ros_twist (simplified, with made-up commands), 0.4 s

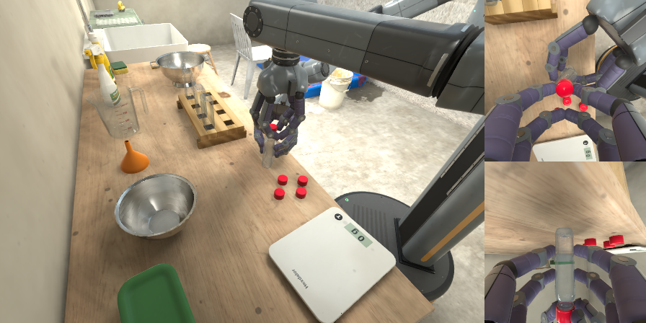R 561 308 56, 4 88 -47, -100 4 0, 25, tips 22 -22 175, 22 21 174, -22 21 174, -22 -23 175. L 548 330 133, 0 0 -100, -79 -62 0, 21, tips 21 19 176, 22 -22 176, -22 -7 171, -22 7 171. Camera 454 852 490, 25 -70 -67, -94 -35 2

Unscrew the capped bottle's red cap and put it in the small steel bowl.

right_twist: {linear: {x: 0.000, y: 0.000, z: 0.000}, angular: {x: 0.00, y: 0.00, z: 0.00}}
right_gripper: {position: 0.010}
right_thumb: {thumb_x: 0.000, thumb_y: 0.000, thumb_z: 0.000}
right_index: {index_x: 0.000, index_y: 0.000, index_z: 0.000}
right_middle: {middle_x: 0.000, middle_y: 0.000, middle_z: 0.000}
right_ring: {ring_x: 0.000, ring_y: 0.000, ring_z: 0.000}
left_twist: {linear: {x: -0.021, y: -0.036, z: 0.000}, angular: {x: 0.00, y: 0.00, z: 1.80}}
left_gripper: {position: 0.006}
left_thumb: {thumb_x: 0.000, thumb_y: 0.000, thumb_z: 0.000}
left_index: {index_x: 0.000, index_y: 0.000, index_z: 0.000}
left_middle: {middle_x: 0.000, middle_y: 0.000, middle_z: 0.000}
left_ring: {ring_x: 0.000, ring_y: 0.000, ring_z: 0.000}
